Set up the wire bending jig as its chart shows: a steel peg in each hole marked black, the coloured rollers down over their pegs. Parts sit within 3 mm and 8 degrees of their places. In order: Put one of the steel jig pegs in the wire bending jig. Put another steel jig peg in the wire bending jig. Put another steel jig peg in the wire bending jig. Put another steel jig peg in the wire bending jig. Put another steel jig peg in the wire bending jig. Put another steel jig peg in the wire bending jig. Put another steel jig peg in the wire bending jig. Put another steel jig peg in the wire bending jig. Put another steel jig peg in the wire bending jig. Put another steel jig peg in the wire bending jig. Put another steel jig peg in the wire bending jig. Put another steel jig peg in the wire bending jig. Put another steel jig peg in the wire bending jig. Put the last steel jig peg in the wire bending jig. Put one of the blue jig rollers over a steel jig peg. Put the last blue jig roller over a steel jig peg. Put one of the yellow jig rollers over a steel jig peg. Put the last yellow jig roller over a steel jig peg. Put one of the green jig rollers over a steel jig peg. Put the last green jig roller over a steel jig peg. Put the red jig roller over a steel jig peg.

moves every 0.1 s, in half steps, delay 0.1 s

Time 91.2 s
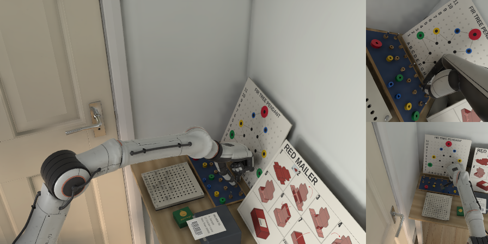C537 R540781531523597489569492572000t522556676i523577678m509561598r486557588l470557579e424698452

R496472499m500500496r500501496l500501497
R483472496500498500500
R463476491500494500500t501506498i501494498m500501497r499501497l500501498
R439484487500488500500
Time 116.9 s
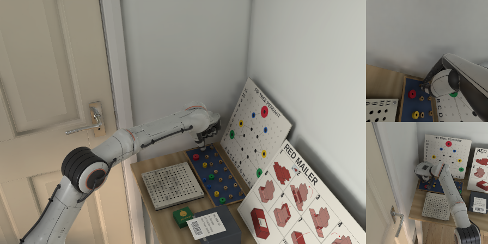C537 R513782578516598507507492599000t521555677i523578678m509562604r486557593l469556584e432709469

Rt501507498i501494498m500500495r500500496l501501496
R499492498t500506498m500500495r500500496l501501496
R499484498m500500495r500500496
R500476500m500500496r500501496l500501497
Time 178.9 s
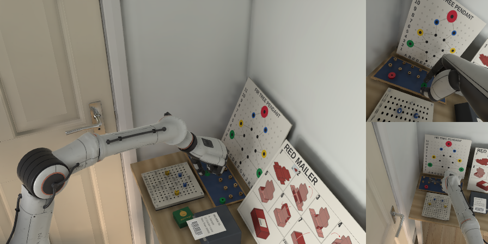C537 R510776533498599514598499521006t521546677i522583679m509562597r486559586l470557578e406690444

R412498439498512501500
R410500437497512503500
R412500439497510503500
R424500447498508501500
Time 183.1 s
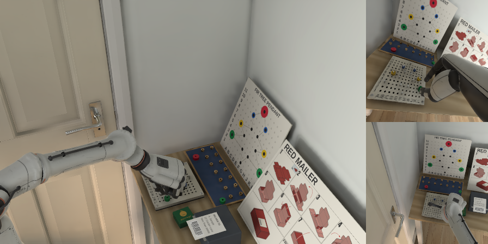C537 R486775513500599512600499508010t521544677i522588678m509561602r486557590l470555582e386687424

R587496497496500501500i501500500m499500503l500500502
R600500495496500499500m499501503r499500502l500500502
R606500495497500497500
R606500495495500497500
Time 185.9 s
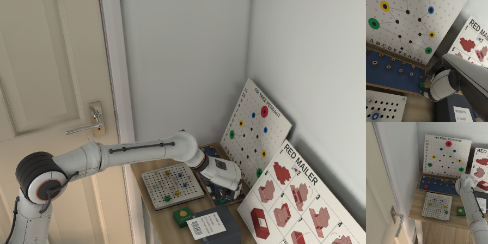C537 R528782512500600505600500508009t521544677i526587678m505562606r486557593l470555584e413692444

R500516500m498500499
R498512500i500502500
R499508498i501502500m498500499
hold
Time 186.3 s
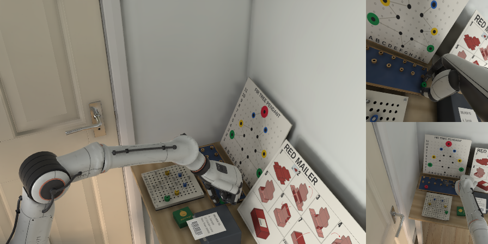C537 R528785512500600505600500509008t521545677i528586678m503562606r486557593l470555584e414692445

Ri501502500m498499499
R500504500t500500499i500503500m498499499
Rt499507499i499499500m500499500
Rt500506500i498500501m502500500
Ri497501501m503500500
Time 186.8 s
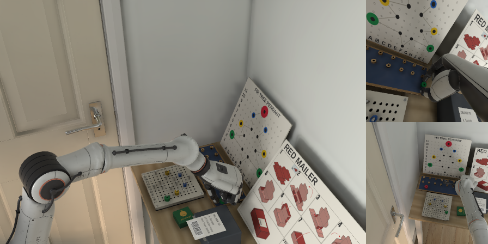C537 R528785512499600505600500508007t521546677i528586678m503562606r486557593l470555584e414692445

Rt500507499i497498500
Rt500508499i497496500m502500500
Rt500509499
Rt500506498i498499499m502500500
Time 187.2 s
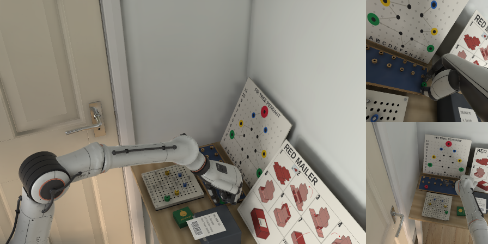C537 R528785512499600505600500509005t521547678i525585679m506562606r486557593l470555584e414692445

Rt501507497i499497498m501500497r500501497l501501498
Rm501500495r500500496l501501497
Rt501510498i500495499r500500496l501501496
Rm501500495r500501496l500501497
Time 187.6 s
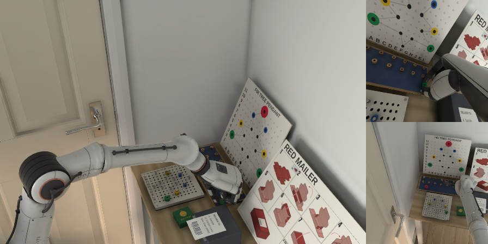C537 R528785512499600505600500509005t521547677i524584678m508562601r486557589l470556581e414692445

hold
Rt500509498i499496499m501500497r500501497l500501498
R500502498
R500500498
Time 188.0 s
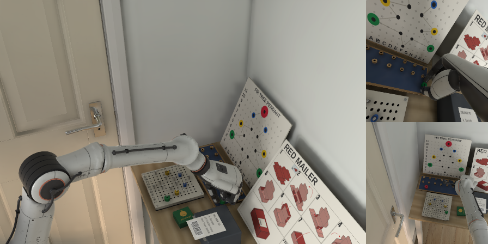C537 R528785512499600505600500509004t521547678i522584678m509562598r486558586l469557578e414692445

R500494498
R500484498
R496472501
R486460507500496500500
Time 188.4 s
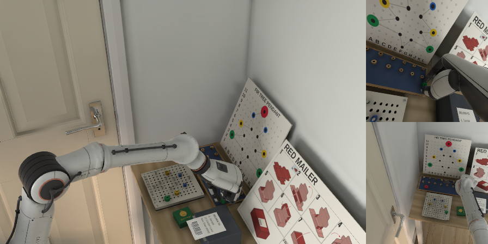C537 R528782512500600505600500508004t521549677i522585678m509562598r486558586l469557578e413692444

R467460517500488500500
R443470529500480500500
R424486541500474500500
R415494545500472500500
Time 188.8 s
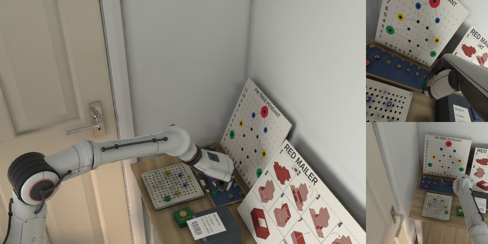C537 R517776518499600505598499522004t520549677i522585679m509562598r486558586l469557578e406690441

R413498547500470500500
R412498549500468502500
R410500548501468502500
R410500548501470502500
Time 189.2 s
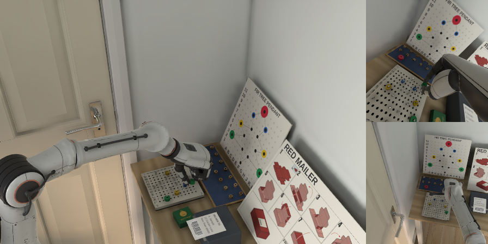C537 R495776530499600504588499547004t520549677i522585678m509562598r486558586l469557578e399688437

R410498548501470502500
R410498550501468502500
R419500544501470504500
R431500539501476504500
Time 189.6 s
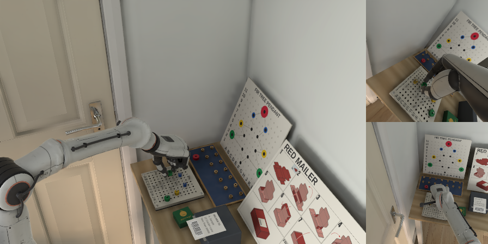C537 R477776541498600503576499565004t520549677i522585679m509562598r486558586l469557578e394688434

R448502527501482502500
R470506515501490502500
R486508507501494502500
R495504503
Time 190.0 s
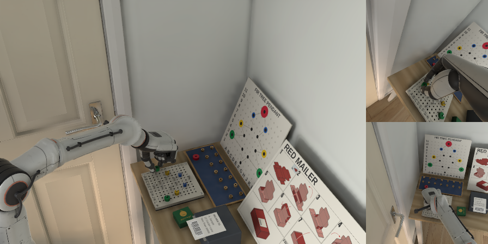C537 R471777544497600503571500571004t520549677i522585679m509562598r486558586l469557578e394687434

R498500500501500502500
hold
hold
hold
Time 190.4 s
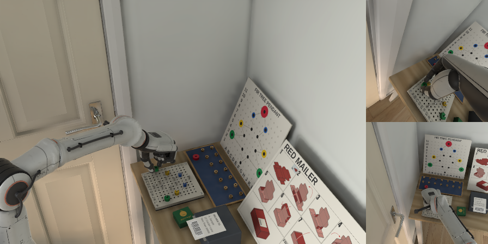C537 R470777544496600504571500570004t520549677i522585679m509562598r486558586l469557578e394687434

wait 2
R500500498502500499500
R498502500505500497500
R496504499506500499500
R497504497
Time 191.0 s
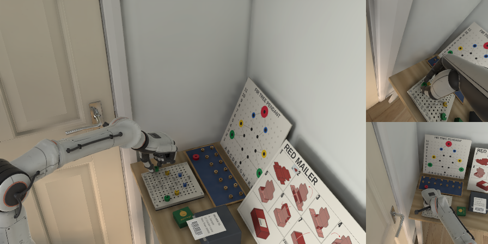C537 R470778544497600507571497570004t520549677i522585679m509562598r486558586l469557578e393687433

R499504498
R500504498500500498500
R500506498
R500508498
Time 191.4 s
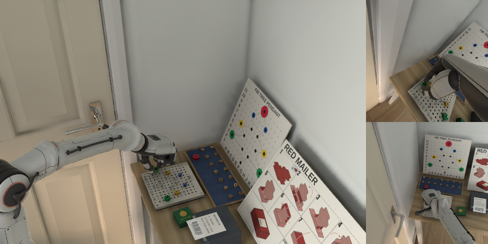C537 R470779544498600507571497570004t520549677i522585679m509562598r486558586l469557578e393687433

R498510500
R498510500
R500508498
R500506498
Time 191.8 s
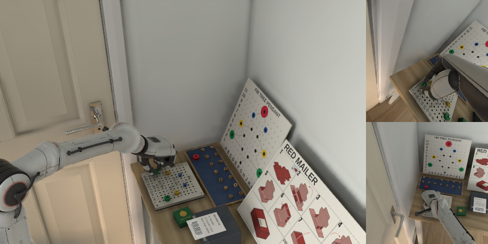C537 R470782544498600507571497570004t520549677i522585679m509562598r486558586l469557578e393687434

R500506498
hold
hold
hold
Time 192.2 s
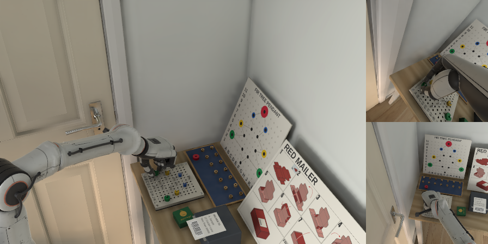C537 R470783544498600507571497570004t520549677i522585678m509562598r486558586l469557578e394687434

Rt500504499i501497499
R500500500t500501500i500499500
Rt500499500i500501500
Rt500498500i499502500
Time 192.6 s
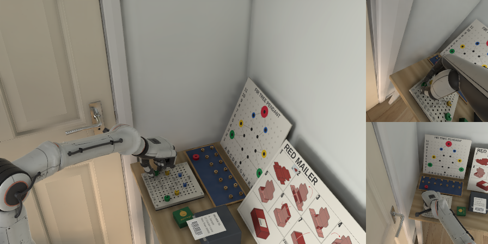C537 R470783544498600507571497570005t520547678i522586679m509562598r486558586l469557578e394687434

R499490498t500498500i499502500
R499482498t500497500i499503500
R500472498t501496500m500500502r500500502l500499501
R502468500t501499499i500500499m500500503r500500503l500500502
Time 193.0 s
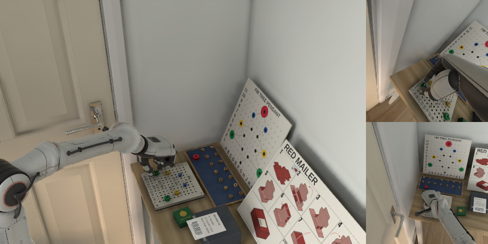C537 R470778544498600507571496570010t521544677i522588679m509562599r486558587l469557579e393687433

R515470508500500502500t501499499i500502499m500499505r500498504l500500502
R533478518i500501500m500499504r500499504l501500502
R556486530501500502500m500500503r500500503l501500502
R573494540503500505500m499501502r500500503l500500502
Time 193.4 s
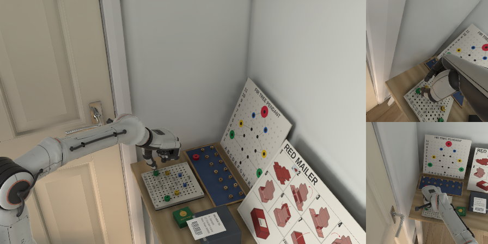C537 R479774549496600507571498570011t521543677i522590678m509561603r486557592l469557582e397688438

R583500547m499501502r500500502l500500502
R585502547501500502500l500499502
R585500547503500503500l501499501
R583502547505500503500l501499501
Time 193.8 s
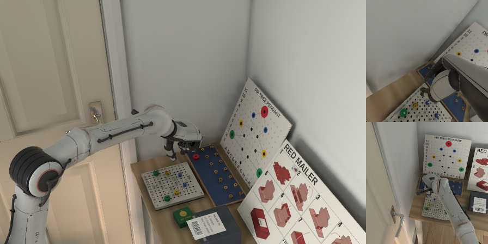C537 R495775559492599507571500571011t521544676i522590678m509562605r486557593l469556584e412694452

R571512540l501499501
R549524526504502501500i501500500
R525524514
R509520504m499500500
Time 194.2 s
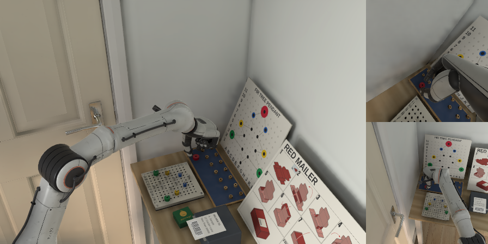C537 R507779566490599508571501571011t521544676i523589678m508562605r486557593l470555585e422700461

hold
R499500498
hold
hold
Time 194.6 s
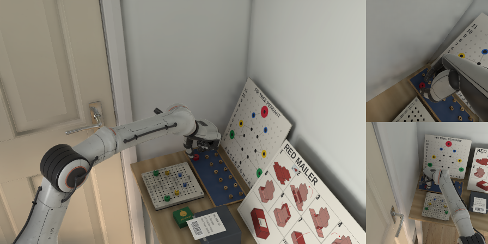C537 R507781566491599509571500570011t521544676i523589678m508562605r486557593l470555585e421700461

hold
hold
Rm499500500
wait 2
R502508500i501500500
R501516502
R500520502m499500500
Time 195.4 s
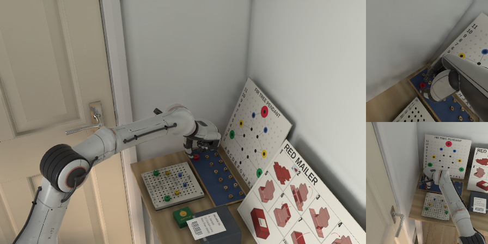C537 R507783567491599509571500570011t521544676i524589678m507562605r486557593l470555585e422701461

R500514500i501500500
R502508500
R501502502
R503498503
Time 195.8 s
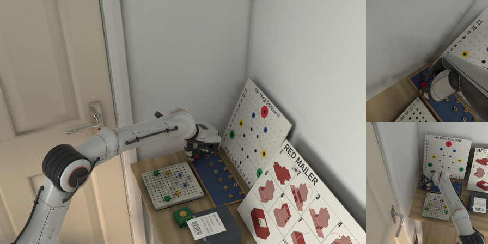C537 R507785567491599509571500570011t521544676i525589678m506562605r486557593l470555585e423701462

R505498505m499500500
hold
R502500500
hold
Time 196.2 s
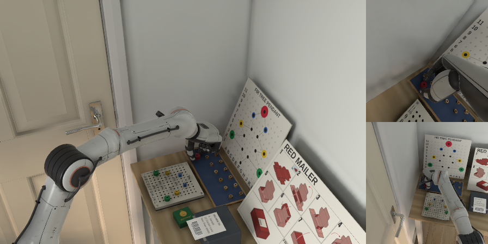C537 R508785568491599509571500570011t521543676i526589678m506562605r486557593l470555585e423702463

Rt500505500i501495500
Rm499499500
Ri501495500
Rt500502499i499497498
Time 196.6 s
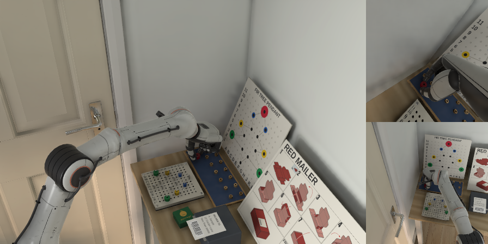C537 R509785568491599509571500570007t521545677i527586679m505562605r486557593l470555585e423702463

Rt501504499i499496498m501500496r500501497l500501497
Ri498497498m502499495r500500496l501500496
Rm502500495r500500496l501500496
Rt500504499i498497499m502500496r500501496l500501497
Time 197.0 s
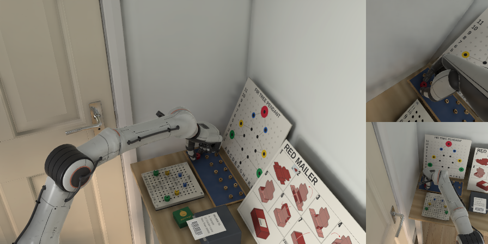C537 R509785568491599509571500570007t521545677i525586678m507561601r486557590l470556581e424702463

Rm501501497
Rm501500497l500501498
Ri501496499m500500498
R499492498i500497499r499501499
